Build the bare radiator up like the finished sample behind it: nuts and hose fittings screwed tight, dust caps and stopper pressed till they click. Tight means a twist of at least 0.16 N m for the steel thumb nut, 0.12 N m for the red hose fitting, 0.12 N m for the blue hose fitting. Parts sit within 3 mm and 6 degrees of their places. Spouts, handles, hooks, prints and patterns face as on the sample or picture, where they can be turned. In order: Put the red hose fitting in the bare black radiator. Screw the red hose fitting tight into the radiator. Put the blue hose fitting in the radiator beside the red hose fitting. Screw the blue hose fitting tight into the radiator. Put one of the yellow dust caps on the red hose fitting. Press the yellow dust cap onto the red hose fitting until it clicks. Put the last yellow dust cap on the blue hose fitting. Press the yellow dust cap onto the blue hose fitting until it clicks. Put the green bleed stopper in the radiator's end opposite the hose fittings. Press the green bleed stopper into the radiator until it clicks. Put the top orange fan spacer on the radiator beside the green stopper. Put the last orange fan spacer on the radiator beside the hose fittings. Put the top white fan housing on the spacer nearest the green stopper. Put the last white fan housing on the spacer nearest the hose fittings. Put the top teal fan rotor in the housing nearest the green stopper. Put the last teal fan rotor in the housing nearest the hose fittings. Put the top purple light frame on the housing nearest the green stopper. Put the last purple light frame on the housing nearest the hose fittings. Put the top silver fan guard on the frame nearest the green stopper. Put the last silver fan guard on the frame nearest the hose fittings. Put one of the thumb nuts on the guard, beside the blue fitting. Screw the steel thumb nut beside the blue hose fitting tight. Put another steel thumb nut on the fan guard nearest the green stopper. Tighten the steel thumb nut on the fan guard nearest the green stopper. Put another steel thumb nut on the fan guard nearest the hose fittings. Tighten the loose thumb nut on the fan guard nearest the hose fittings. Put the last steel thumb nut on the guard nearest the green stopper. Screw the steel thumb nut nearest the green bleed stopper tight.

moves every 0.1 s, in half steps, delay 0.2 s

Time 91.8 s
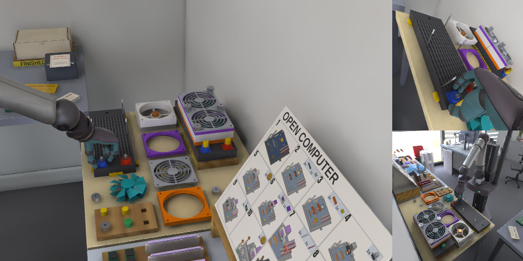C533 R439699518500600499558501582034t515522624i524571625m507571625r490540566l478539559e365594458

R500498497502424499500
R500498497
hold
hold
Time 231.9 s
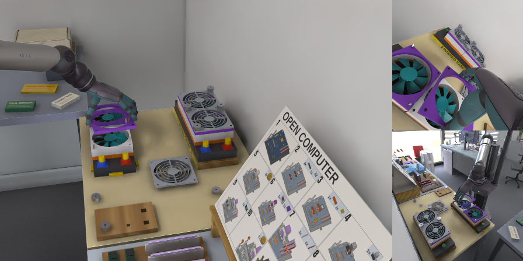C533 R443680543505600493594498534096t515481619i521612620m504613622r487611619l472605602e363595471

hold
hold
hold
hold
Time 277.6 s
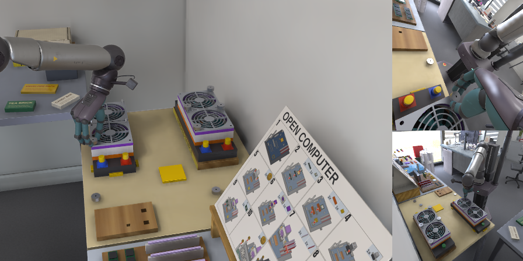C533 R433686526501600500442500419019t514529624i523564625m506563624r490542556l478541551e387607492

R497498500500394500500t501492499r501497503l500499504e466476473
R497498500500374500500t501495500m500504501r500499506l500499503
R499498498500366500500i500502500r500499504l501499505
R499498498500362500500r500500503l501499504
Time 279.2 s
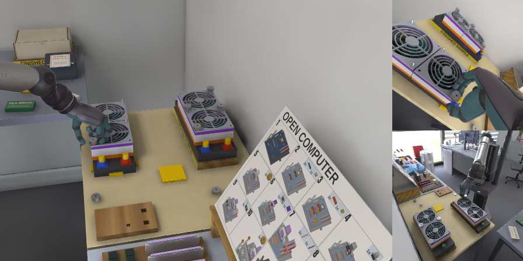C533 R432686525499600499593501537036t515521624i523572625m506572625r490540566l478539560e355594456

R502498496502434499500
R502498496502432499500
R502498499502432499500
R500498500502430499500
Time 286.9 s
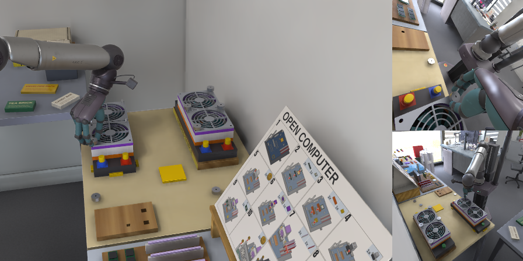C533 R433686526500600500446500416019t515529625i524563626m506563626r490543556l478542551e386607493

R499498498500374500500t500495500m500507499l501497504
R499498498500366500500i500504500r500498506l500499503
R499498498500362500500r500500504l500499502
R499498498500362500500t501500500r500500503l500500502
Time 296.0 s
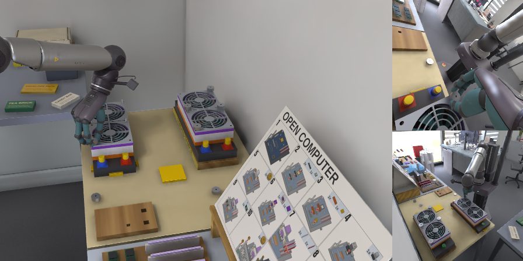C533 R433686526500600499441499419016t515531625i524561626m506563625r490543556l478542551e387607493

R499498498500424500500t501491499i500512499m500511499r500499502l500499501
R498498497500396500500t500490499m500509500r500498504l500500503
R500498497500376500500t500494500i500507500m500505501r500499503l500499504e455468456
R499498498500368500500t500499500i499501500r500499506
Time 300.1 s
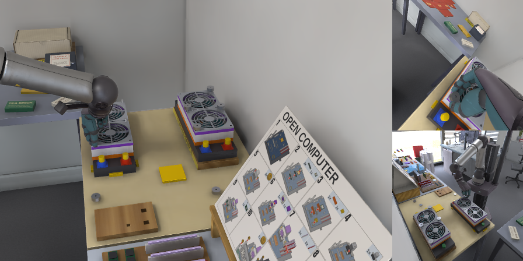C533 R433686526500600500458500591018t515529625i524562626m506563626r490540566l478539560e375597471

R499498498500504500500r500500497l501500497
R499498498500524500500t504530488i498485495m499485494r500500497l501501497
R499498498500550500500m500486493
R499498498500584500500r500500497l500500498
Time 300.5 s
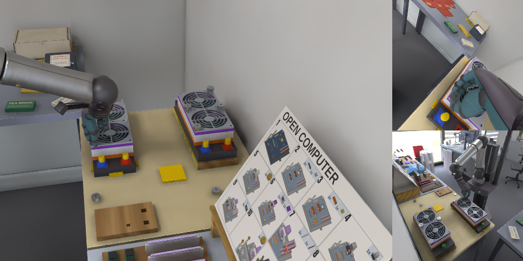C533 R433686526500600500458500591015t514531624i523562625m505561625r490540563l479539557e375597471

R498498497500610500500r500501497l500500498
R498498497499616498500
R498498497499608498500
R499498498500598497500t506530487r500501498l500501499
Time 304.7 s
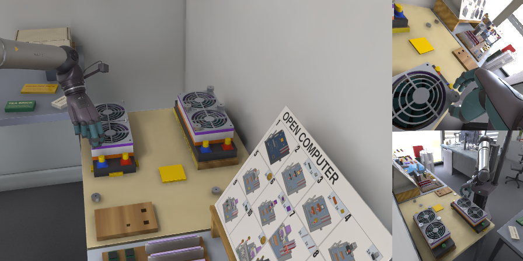C533 R433686526500600500555500416037t514521624i524573625m506573625r490541560l479539555e374598478

R500492497r500500502l500500502
R500478497r500500502
R499464496502494499500r500500502l501500502
R498456494502482499500r500500502
R499464486500470500500r500500502l501500502
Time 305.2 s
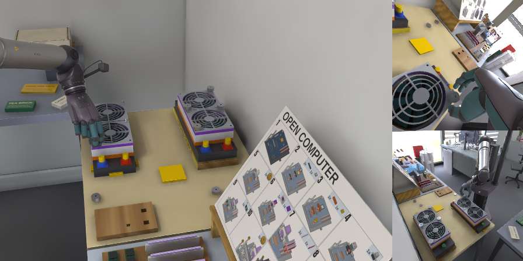C533 R433685526499600500555500416037t514521624i524572625m506572625r490541563l478539558e373598478

R503480475500460500500l500500501
R506498462500454500500r500499501
R509514450500450500500
R508522445500450500500
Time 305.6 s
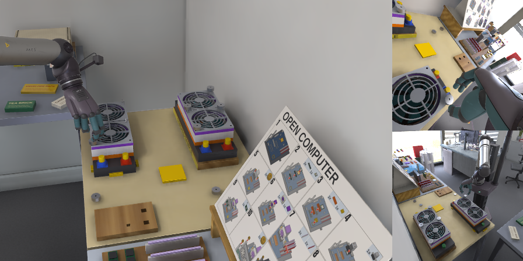C533 R433679524500600500566500425037t514521624i524572625m506572625r490541565l479539560e369596473

R508528443500450500500
R507530441500450500500
R509530440500450500500
R509530440502452499500
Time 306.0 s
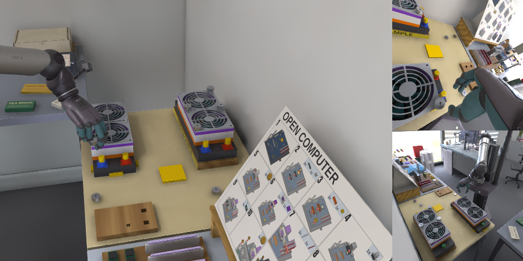C533 R435682516499600500584500446037t514521624i524572625m506572625r490540566l479539560e362594464

R510530441502452499500
R510530441502452499500
R508530443500450500500
R508530443500450500500
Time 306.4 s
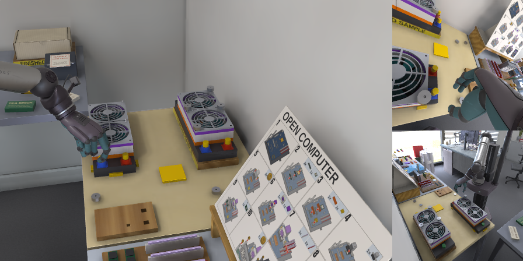C533 R436687507499600500596501471037t514521624i524572625m506572625r490540566l479539560e355594456

R508530443499450498500
R508528443502452499500
R508528445502454499500
R509522453502462499500
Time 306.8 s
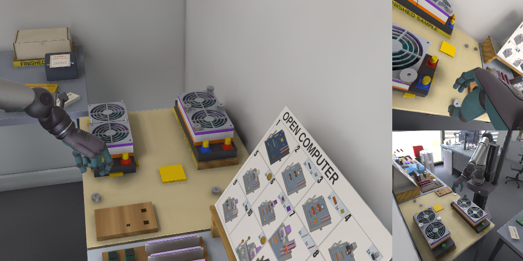C533 R438693498499600500600501499037t514521624i524572625m506572625r490540566l479539560e349595451

R507516464499472498500
R506510478499482498500
R503506488499490498500
hold
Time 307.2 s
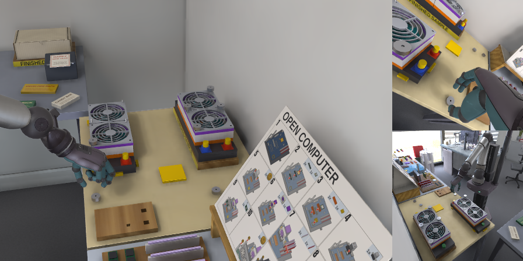C533 R439697490499600500598501522037t514521624i524572625m506572625r490540566l479539560e347595450

hold
hold
hold
R500508500t501503500i500499500m500499500
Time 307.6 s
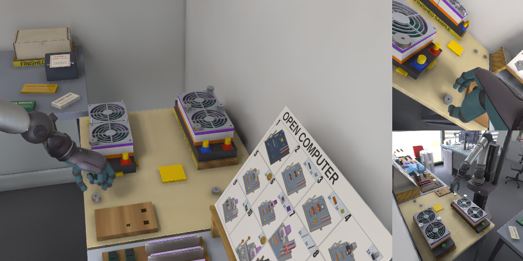C533 R440698489500600500597500526037t514521624i524572625m506572625r490540566l479539560e348595449

R500516500t501508499i500496500m500496499r500501499l500501498
R500532500t501503500i500499500m500498500r500501500l501500500
R499542498t500499500m500501500r500500501
R499542498m500502501l500500501
R500534500
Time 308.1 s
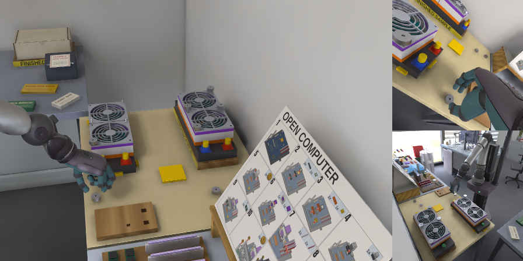C533 R440700489500600500597500526029t515526624i524570625m506570625r490541565l479539559e349595451

R500522500
hold
hold
hold
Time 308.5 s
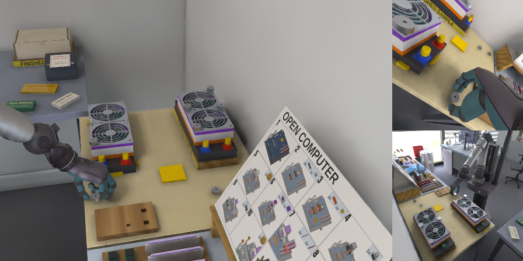C533 R440706489500600500597500526034t515523624i524571625m506572626r490540566l478539560e354594455

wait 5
Rt500511500i500489500m500487499
hold
Rt500511501i500488500m500488500
Rt500499500i500499500m500500499
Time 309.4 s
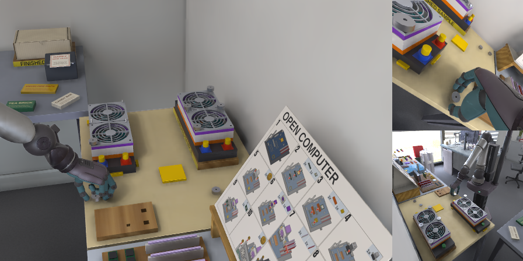C533 R440706489500600500597500526030t515524624i524569625m506569626r490540566l478539560e354594455

R500500500t501504498i499499499m500499499r500500499l501500499
Rt501510496i499497498m500497497r500500497l501500497
Rt502512496i499495498
Rt501510497m499495498r500500497
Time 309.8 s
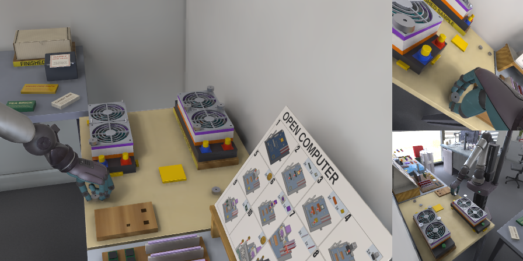C533 R440706489500600500597500526019t515528625i524563626m506562625r490540566l479539560e354594455

Rt501510497i499494498r500500497l501500498
Rl501500498
Rr500500497l500500498
Rt500507499i499496499m500497499r500500497l500500498
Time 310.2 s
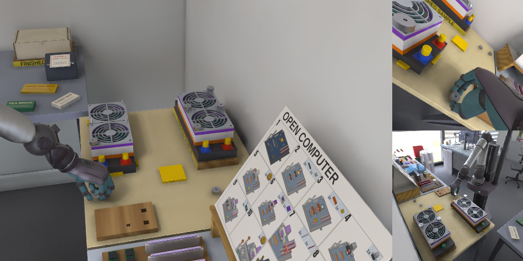C533 R440706489500600500597500526017t515530624i524563625m506562625r490540562l479539556e354594456

Rl500500498
Rr500501498l500501498e498500507
Rr500501498
hold
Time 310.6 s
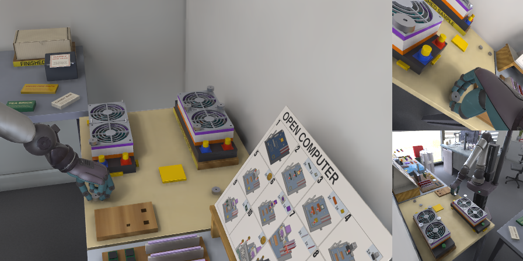C533 R440706489500600500597500526017t515530624i524563625m506562625r490540559l479539553e354594456

hold
Rr499501499l500501499
Re497500510
hold
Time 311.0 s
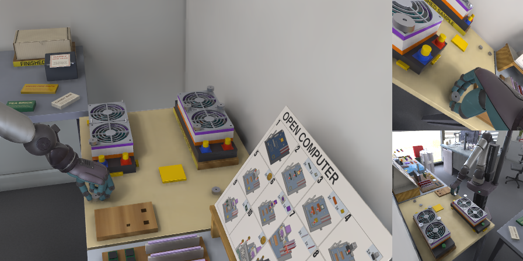C533 R440706489500600500597500526017t515530624i524563625m506562625r490541557l479540552e354594456

Rr500502499
hold
hold
Re497500510
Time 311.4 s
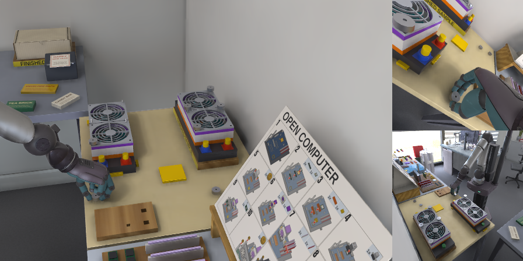C533 R440706489500600500597500526017t515530624i524563625m506562625r490542556l478541552e354594457

hold
R500496497
R500486497
R500472497500498500500e469502512
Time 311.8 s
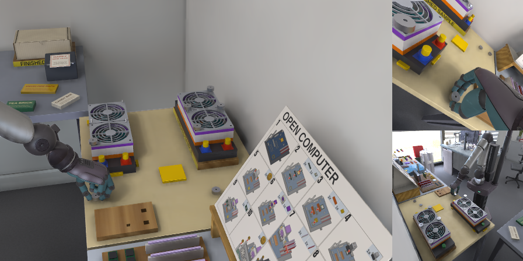C533 R440706489500600500597500526017t515530624i524563625m506562625r490543556l478541551e353594458

R499454498500494500500
R500434500500490500500
R498410507501480502500
R496392518501470502500
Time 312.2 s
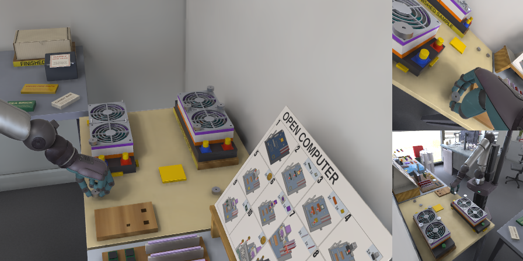C533 R440702489500600499596500528017t515530624i524563625m506562625r490543556l478541551e349594460

R488396550501462502500
R483414582500458500500e470506501
R477442610500458500500e496502501
R473464625500460500500e516496498
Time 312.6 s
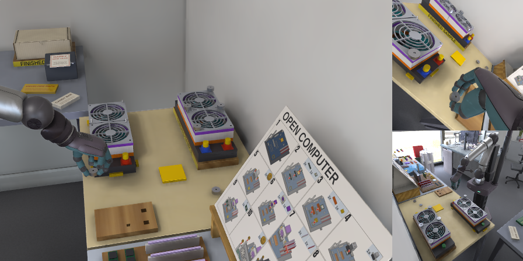C533 R439686493500600500590500543017t515530624i524563625m506562625r490543556l478541551e339596460

R472480633501462502500t500509497i499495499e537492492
R472486636503462500500t500511497i499494499m501496499
R472488636503464500500
R472488636502464499500i499493498
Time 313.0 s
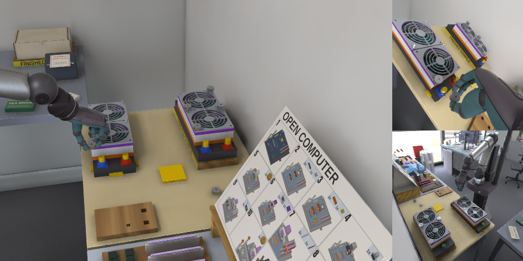C533 R435680511500600499580501560017t515530624i524563625m506562625r490543556l478541551e340596459

R472488636502464499500
R471490635502464499500m499495498
R473498628503464500500t502511497i499494498
R476508613501466502500
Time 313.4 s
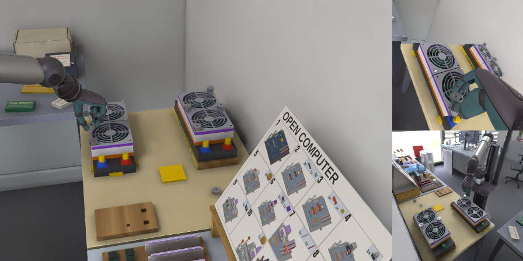C533 R430678536500600499564501577017t513530624i524563626m507562625r490543556l478541551e352594458

R483518582501472502500
R490522549500480500500
R493516521502488499500
R497508505
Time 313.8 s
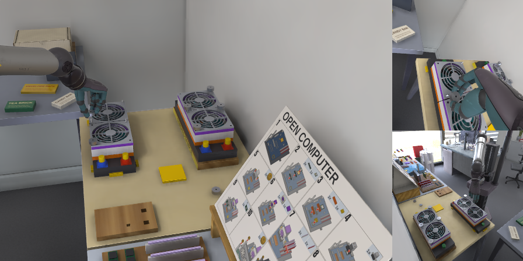C533 R426679554500600499549501587017t514530624i524563625m506562625r490543556l478541551e369595459

hold
hold
hold
hold
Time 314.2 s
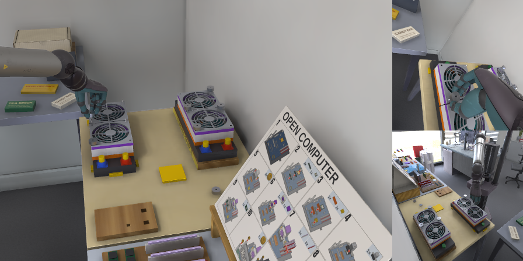C533 R426681556500600500545500589017t514530624i524563625m506562625r490543556l478541551e373596460

hold
hold
R499498496
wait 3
R499504498
R498512497503502500500
R498518497
R498520497
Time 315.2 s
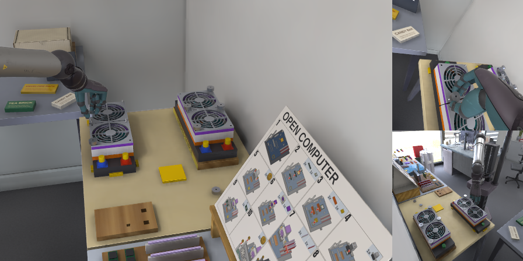C533 R426681555500600500545500589017t514530624i524563625m506562625r490543556l478541551e373596460

R500520497
R500518497
Rt503511497
hold
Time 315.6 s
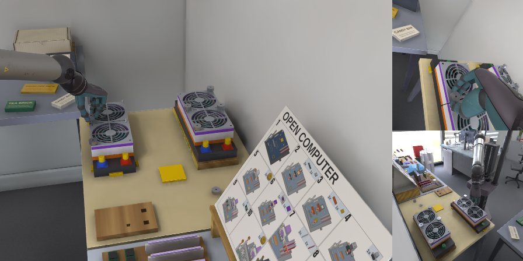C533 R426684555500600501546499589017t514530624i524563625m506562625r490543556l478541551e374596460

hold
R498502497498522501500
R498502497498546501500
R496502498498566501500
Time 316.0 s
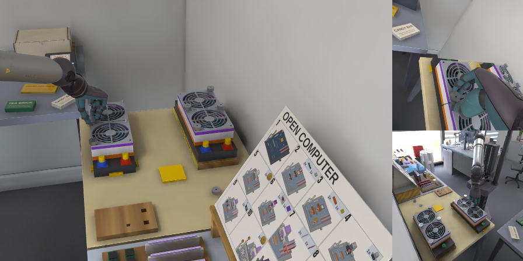C533 R426686555500600501546499589017t514530624i524563625m506562625r490543556l478541551e375596460

R496500498500576500500
R499500498500580500500
R499500498499590498500
R499500498499606498500
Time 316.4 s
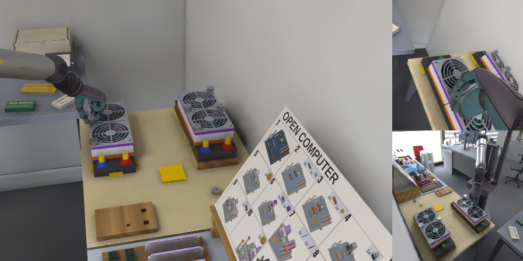C533 R426686555499600500570501571017t514531624i524563625m506562625r490543556l478541551e370595464

R499500498499620498500
R499500498500632497500e547524585
R499500498498638497500
R499500498498642497500
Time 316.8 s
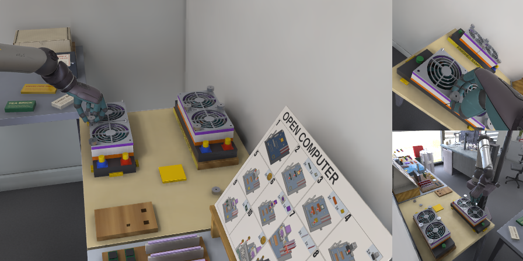C533 R426686555498600500597502524017t514531624i524563625m506562625r490543556l478541551e371596471

R499500498499644498500
R499500498499644498500
R499500498498644501500
R499500498498644501500
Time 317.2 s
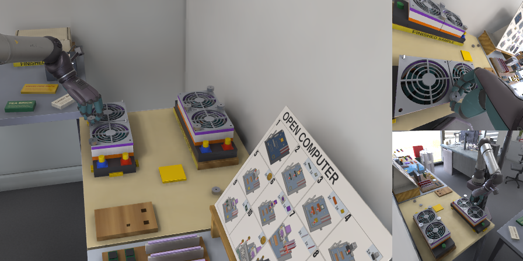C533 R426686555500600501586501448017t514531624i524563625m506562625r490543556l478541551e379602487

R499500498498634501500
R498500497498614501500e530550558
R498498497498586501500e513536543
R498498497498552501500
